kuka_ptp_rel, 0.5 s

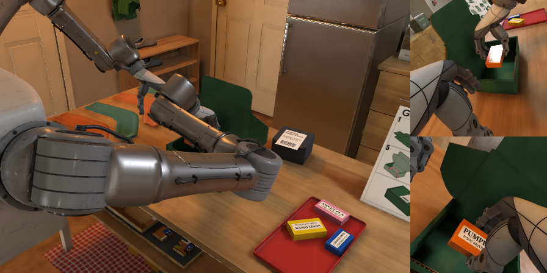R joints 64 27 -67 105 32 -92 84, 655 18 105, -1 -1 -100, 100 -1 -1, 45, tips 14 20 134, 25 81 135, 7 81 135, -11 81 131. L joints 110 60 -145 98 18 24 89, 639 209 145, -14 -10 -98, -58 82 0, 75, tips 11 -5 134, 25 -96 136, 6 -97 135, -12 -98 132. Torso joints 738. Base. Camera -106 -634 700, 67 55 -50, 65 -76 3

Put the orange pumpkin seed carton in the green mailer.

R: PTP_REL {A1 0.88, A2 -1.94, A3 -0.55, A4 -1.87, A5 0.00, A6 0.01, A7 0.50}
R: GRIP(30.1)
L: PTP_REL {A1 0.03, A2 0.00, A3 -0.03, A4 -0.02, A5 0.00, A6 0.05, A7 0.02}
